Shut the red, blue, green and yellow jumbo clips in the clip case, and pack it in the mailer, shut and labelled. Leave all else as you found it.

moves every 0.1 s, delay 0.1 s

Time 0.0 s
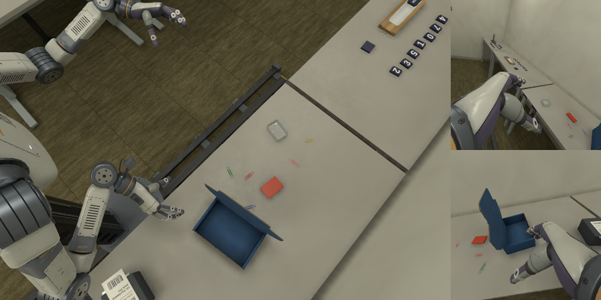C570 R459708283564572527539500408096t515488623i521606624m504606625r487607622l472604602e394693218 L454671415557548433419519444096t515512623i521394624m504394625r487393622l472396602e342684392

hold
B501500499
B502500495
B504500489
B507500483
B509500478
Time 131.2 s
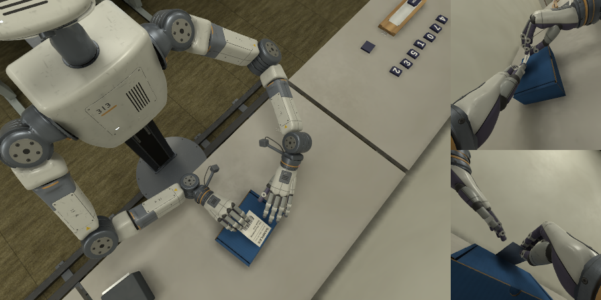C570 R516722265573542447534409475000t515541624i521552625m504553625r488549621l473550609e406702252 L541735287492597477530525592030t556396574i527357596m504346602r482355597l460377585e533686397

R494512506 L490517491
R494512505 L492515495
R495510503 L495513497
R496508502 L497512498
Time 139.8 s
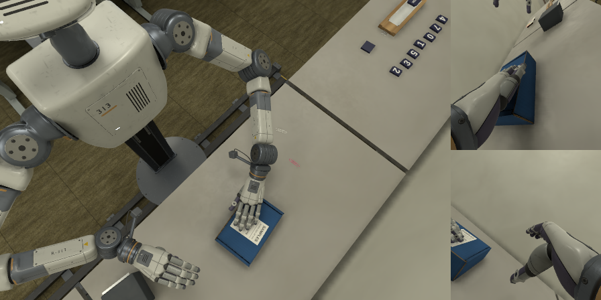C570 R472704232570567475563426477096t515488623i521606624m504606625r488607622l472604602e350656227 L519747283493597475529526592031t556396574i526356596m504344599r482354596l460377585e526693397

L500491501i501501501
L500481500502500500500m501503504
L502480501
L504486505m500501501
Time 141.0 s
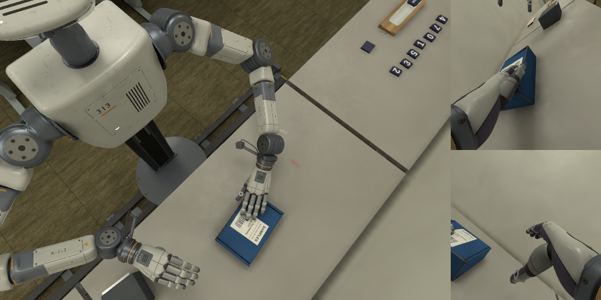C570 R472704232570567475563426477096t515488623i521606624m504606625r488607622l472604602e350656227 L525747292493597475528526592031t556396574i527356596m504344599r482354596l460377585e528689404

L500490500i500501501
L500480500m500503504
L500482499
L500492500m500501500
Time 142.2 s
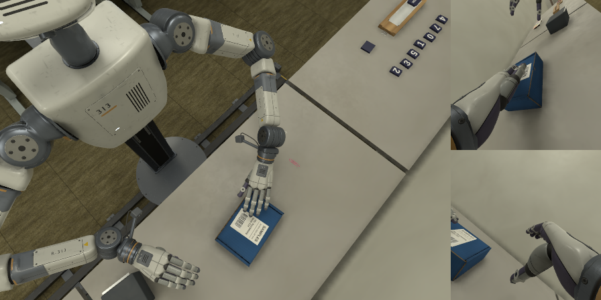C570 R472704232570567475563426477096t515488623i521606624m504606625r488607622l472604602e350656227 L527735295493595471522530593029t556396574i527357597m504347602r482356598l460377585e529685409

L521476534491491501500
L522476536491491501500
L522477536491491501500
L521479533492491501500
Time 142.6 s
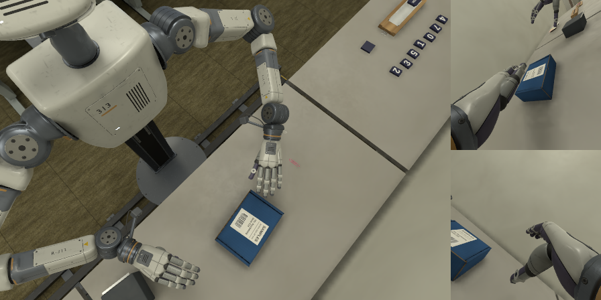C570 R472704232570567475563426477096t515488623i521606624m504606625r488607622l472604602e350656227 L535725308497591458510542590029t556396574i527357597m504347602r482356598l460377585e528674426

L517483527493493501500
L511489518495496501500
L505496509
L502499503
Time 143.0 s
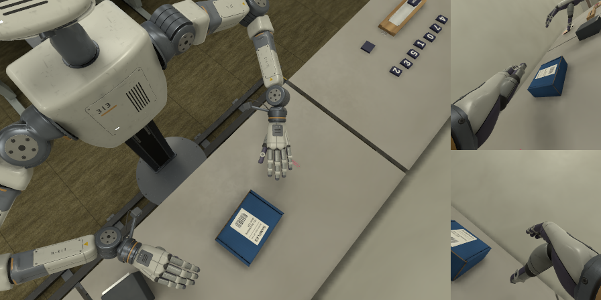C570 R472704232570567475563426477096t515488623i521606624m504606625r488607622l472604602e350656227 L541719318499586450502550586029t556396574i527357597m504347602r482356598l460377585e523666437

L501500500
hold
hold
hold
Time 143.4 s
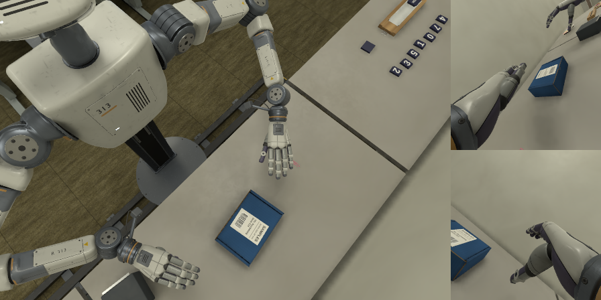C570 R472704232570567475563426477096t515488623i521606624m504606625r488607622l472604602e350656227 L541719318499586450502550586029t556396574i527357597m504347602r482356598l460377585e522666438

hold
hold
hold
hold
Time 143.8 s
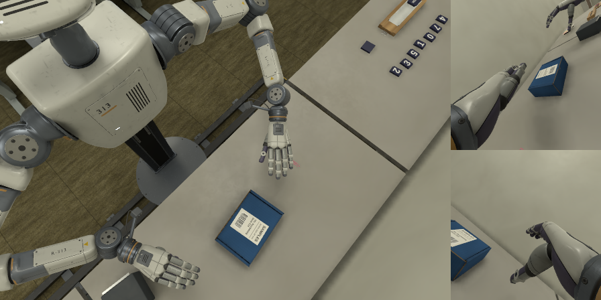C570 R472704232570567475563426477096t515488623i521606624m504606625r488607622l472604602e350656227 L541719318499587450502550586029t556396574i527357597m504347602r482356598l460377585e522666438

hold
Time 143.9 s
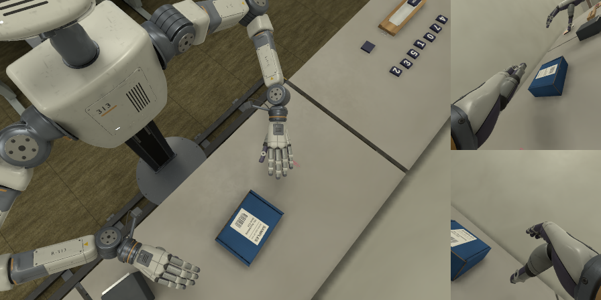C570 R472704232570567475563426477096t515488623i521606624m504606625r488607622l472604602e350656227 L541719318499587450502550587029t556396574i527357597m504347602r482356598l460377585e522666438

hold
hold
hold
hold
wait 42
done
